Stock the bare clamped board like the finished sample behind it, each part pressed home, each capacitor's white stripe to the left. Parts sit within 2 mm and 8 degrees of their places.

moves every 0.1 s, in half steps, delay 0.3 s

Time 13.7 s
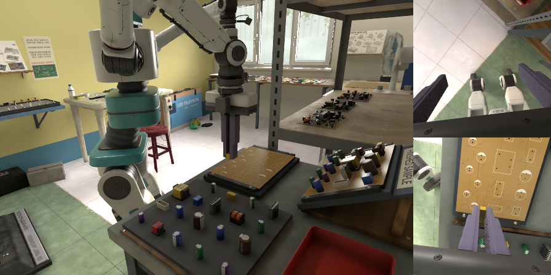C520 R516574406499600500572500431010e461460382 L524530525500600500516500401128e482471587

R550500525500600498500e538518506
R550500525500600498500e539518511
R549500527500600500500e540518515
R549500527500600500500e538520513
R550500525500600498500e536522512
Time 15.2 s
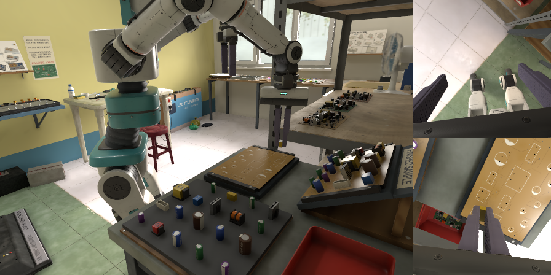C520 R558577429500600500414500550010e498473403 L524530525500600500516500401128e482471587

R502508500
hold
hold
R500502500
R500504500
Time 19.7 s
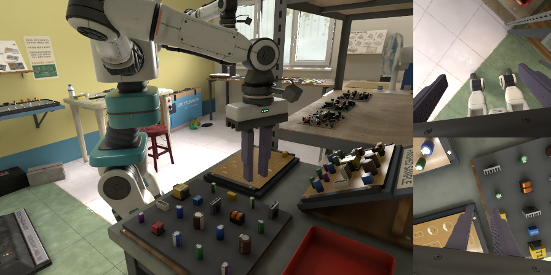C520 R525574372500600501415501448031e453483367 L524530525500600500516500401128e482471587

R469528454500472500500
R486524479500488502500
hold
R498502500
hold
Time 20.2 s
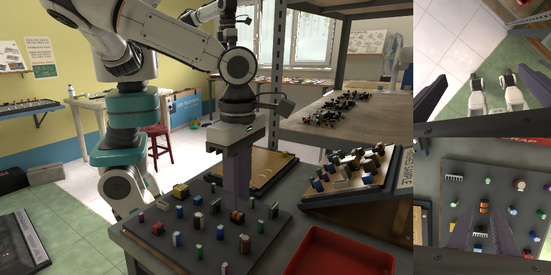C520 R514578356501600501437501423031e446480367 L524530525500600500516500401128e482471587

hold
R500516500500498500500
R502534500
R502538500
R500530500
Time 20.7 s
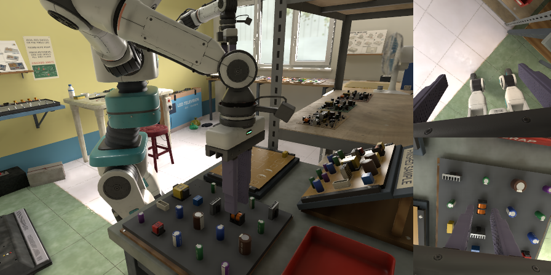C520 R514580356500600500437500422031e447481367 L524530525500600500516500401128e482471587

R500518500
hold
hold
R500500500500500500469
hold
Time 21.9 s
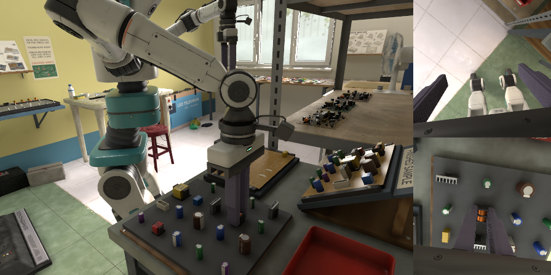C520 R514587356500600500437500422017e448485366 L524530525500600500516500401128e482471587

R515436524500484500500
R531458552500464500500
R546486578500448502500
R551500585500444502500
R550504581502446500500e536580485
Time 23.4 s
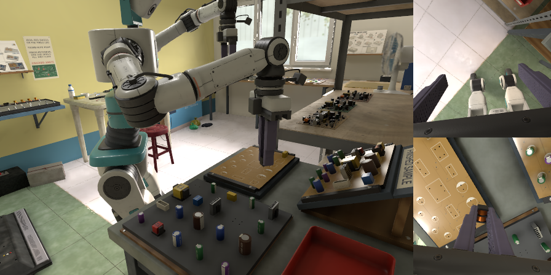C520 R539573396500600500528500404017e471528372 L524530524500600500516500401128e482471587

R537532564502456498500e539508535
R521542535502476498500
R508542512500492498500
R502524500
R500506500
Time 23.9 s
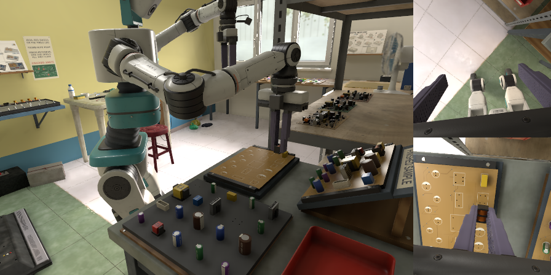C520 R553577421500600499575500434017e490527385 L524530525500600500516500401128e482471587

hold
hold
R500500498
R500504498
R502508498
R500512500
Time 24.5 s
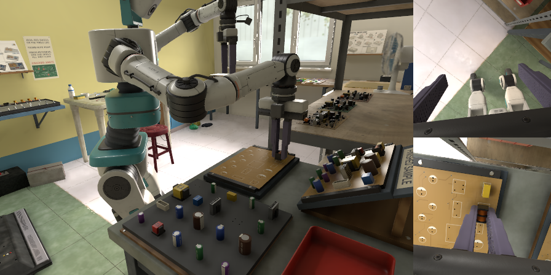C520 R554583422501600500578499437017e490529385 L524530525500600500516500401128e482471587

R500524500
R500534500
R500538500
R500538500
R500538500
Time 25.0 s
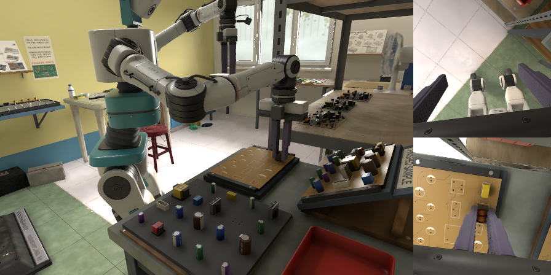C520 R554584422501600500578499437017e490530385 L523530525500600500516500401128e482471587

R500530500
R500516500
R500502500
R500498500500500502500
hold
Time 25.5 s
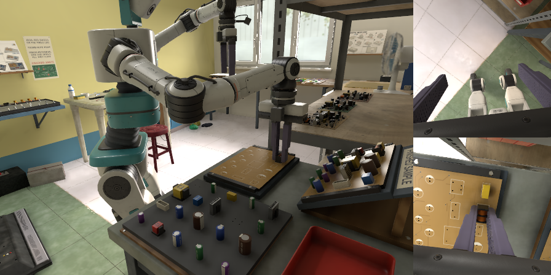C520 R554585422501600500578499437017e490530385 L523530525500600500516500401128e482471587

hold
hold
R500498502500500500510
R500498500500500500508
hold
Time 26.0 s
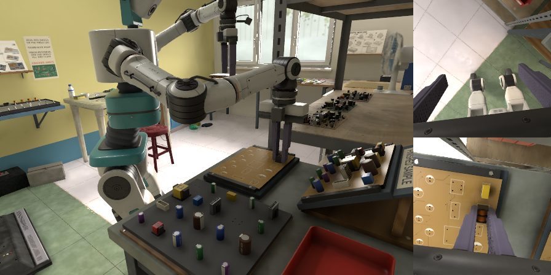C520 R554585422500600500578500437017e490530385 L524530524500600500516500401128e482471587

hold
hold
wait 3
R500480502
R498458500500502500497
R495450495500506500500
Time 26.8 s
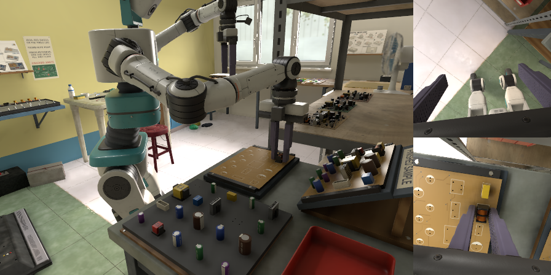C520 R554584422500600500578500437025e490530385 L524530524500600500516500401128e482471587

R487454485500514500500e495476487
R462472457500540500500e464470459
R438490429500568500500e430468437
R418500408502588500500
R410500400502598500500
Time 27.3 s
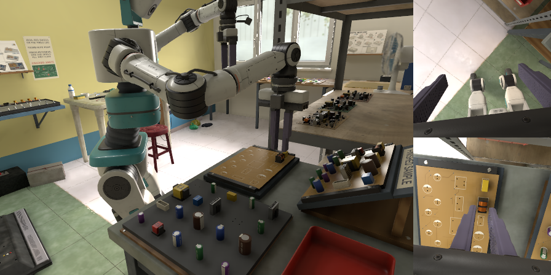C520 R553575421501600500574499433022e490526384 L524530525500600500516500401128e482471587

R406500397500602502500
R408500398500602502500
R412502400500598500500
R420508408500588500500
R445520434500562502500
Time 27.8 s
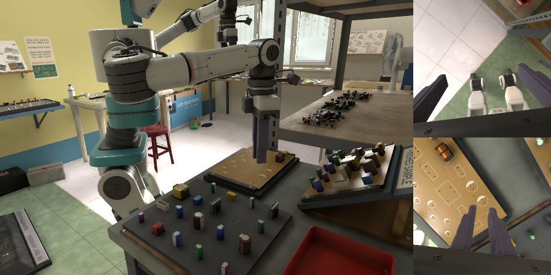C520 R531574396501600500502500400022e463512366 L524530524500600500516500401128e482471587

R469528464500534502500
R487522485500514502500
hold
hold
hold
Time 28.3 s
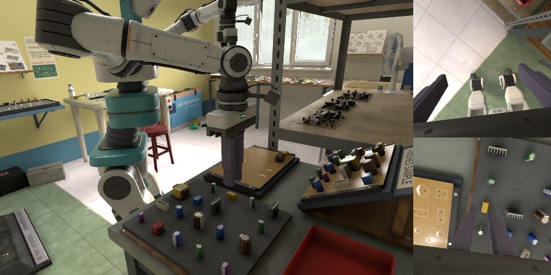C520 R514578376500600500438500421022e442492363 L524530525500600500516500401128e482471587

R502522500
R502542500
R500542500
R500528498
R500514500
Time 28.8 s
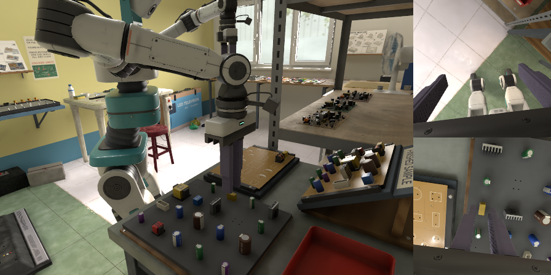C520 R513582376500600500437500422022e442493363 L524530525500600500516500401128e482471587

hold
hold
R500500500500500500478
hold
hold
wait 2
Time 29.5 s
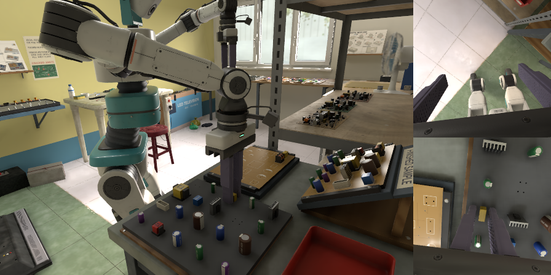C520 R513587376500600500437500422022e444494363 L524530525500600500516500401128e482471587

hold
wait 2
R500478500
R502456502500498500500
R510438510500488498500
R522436521500474500500
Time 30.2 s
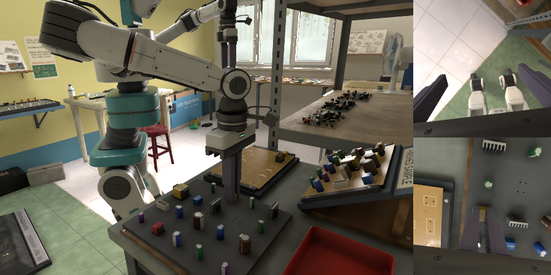C520 R513587376499600500437499422010e444494363 L524530524500600500516500401128e482471587

R538458541500450502500
R552488559500430500500
R560502569500422500500
R562502571500420500500
R564500570502420500500
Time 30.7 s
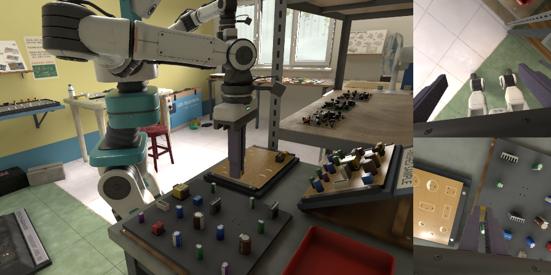C520 R518573381500600500455500411010e446496363 L524530525500600500516500401128e482471587

R564500570500418500500e585566533
R562500571500418498500e583552541
R560502569500420498500e578544546
R552518559500430500500e564532543
R543532546500444500500e544526534
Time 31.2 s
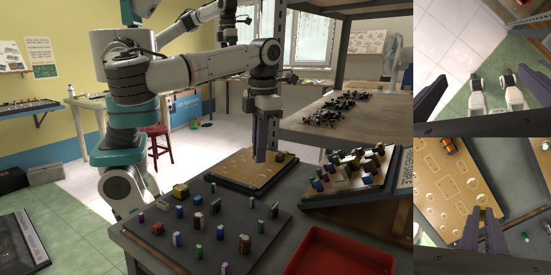C520 R537573402500600500538500407010e473520371 L524530524500600500516500401128e482471587

R524542528500468498500
R508544510500488498500
R502528502
hold
R500500500500500500500
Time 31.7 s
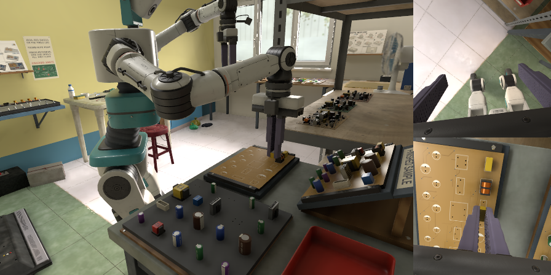C520 R548579414500600500577500436010e483526379 L524530525500600500516500401128e482471587

hold
hold
R500504498
R500506498
R500508498
R498512502
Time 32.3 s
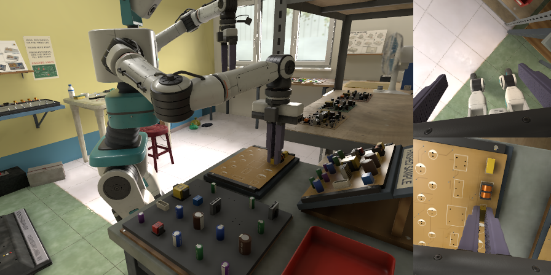C520 R548583415500600500578500437010e483527379 L524530524500600500516500401128e482471587

R500518500
R500522500
R500522500
hold
R498510500
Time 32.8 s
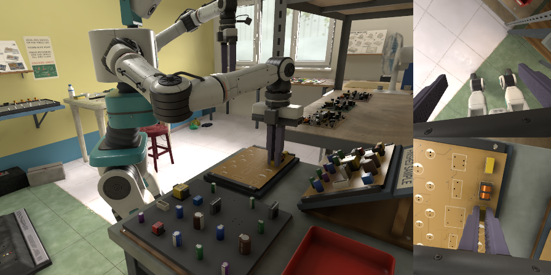C520 R548585414501600500578499437010e483527378 L524530525500600500516500401128e482471587

R498502500
R498500500
hold
hold
R500500500500500500510
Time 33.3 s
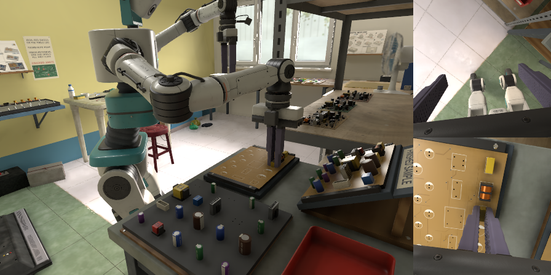C520 R548585414500600500578500437010e483528378 L524530525500600500516500401128e482471587

R500500500500500500508
hold
hold
hold
hold
hold
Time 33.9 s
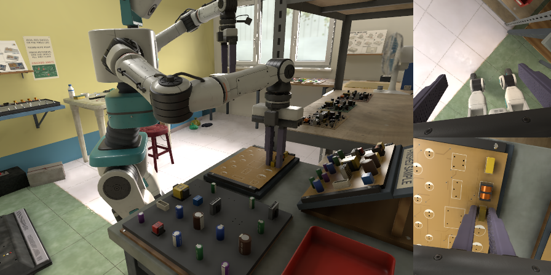C520 R548585414500600500578500437020e483528378 L524530525500600500516500401128e482471587

hold
R500478500
R500456500500500500515
R498446498
R492448492500506500500
R474468472500522502500
R453490444500540502500
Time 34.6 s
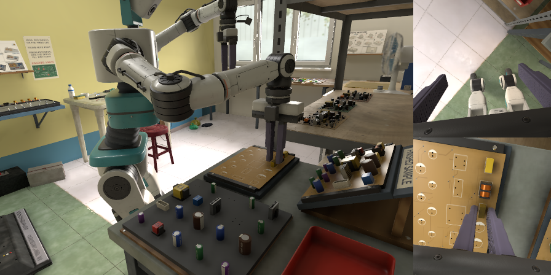C520 R548579414500600500578499437018e483525378 L524530525500600500516500401128e482471587

R433500422502556500500
R422500409500566500500
R417500406500568500500
R417500406500570500500
R415498403500570500500
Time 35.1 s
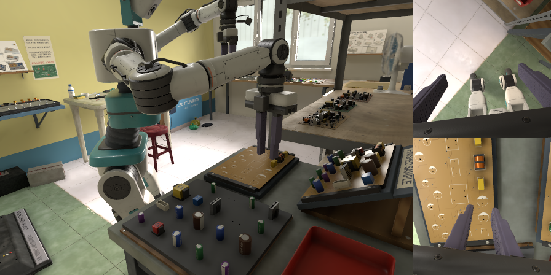C520 R538574403500600500557500418033e472519370 L524530524500600500516500401128e482471587

R415498403500570500500e405408501
R415498403500570500500e413424511
R417500404500570500500
R420504406500566502500
R428510416500560502500
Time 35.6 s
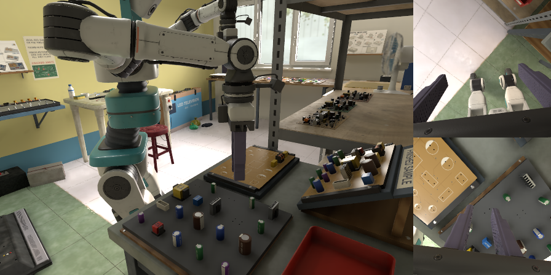C520 R513574374500600500487500401033e438489364 L524530525500600500516500401128e482471587

R451520442500542500500
R474528468498522500500
R489520487498508502500
R497508497500502502500
hold
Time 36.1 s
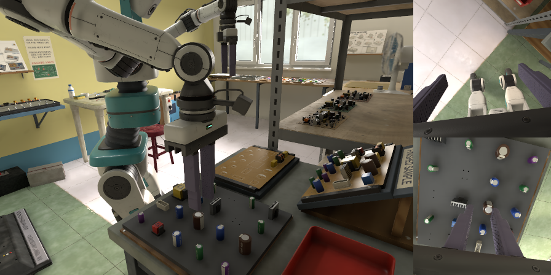C520 R496576354501600501440501420033e427481368 L524530525500600500516500401128e482471587

hold
R502520500
R502540502
R500540500
R498528500
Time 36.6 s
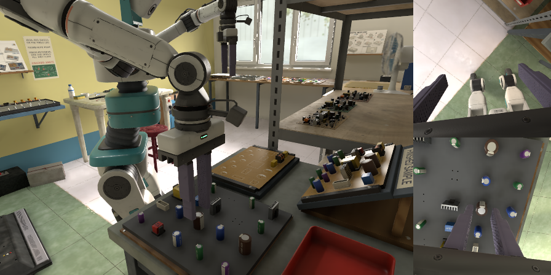C520 R494579352500600500437500422033e427481367 L524530525500600500516500401128e482471587

R500514500
hold
hold
R500498500500500500467
hold
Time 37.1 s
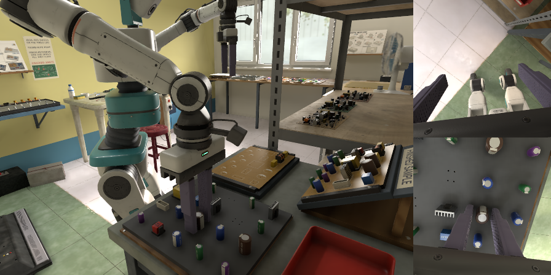C520 R495587353500600500437500422033e430483366 L524530525500600500516500401128e482471587

hold
hold
hold
hold
hold
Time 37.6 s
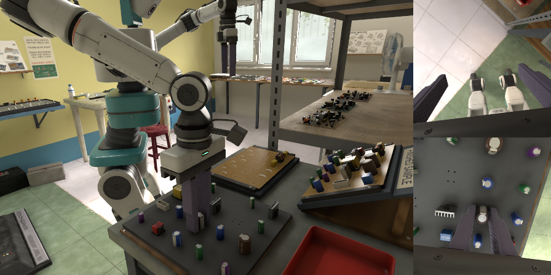C520 R495587353500600500437500422021e430483366 L524530525500600500516500401128e482471587

hold
R500480500
R502456502e482492506
R507438508500494500500e480492506
R516436520500484500500
R538458543500464500500
R557486566500446500500
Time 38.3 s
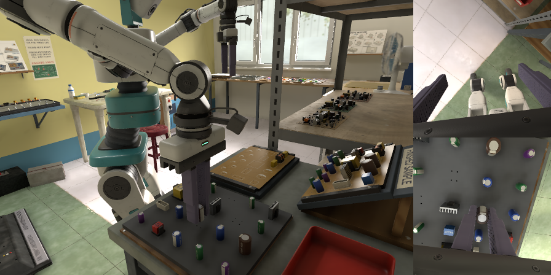C520 R495580353500600500438500422020e429482367 L524530525500600500516500401128e482471587

R569500577500436500500
R572502582502432500500
R573502584502430500500
R575502584500430500500
R575500584500430500500
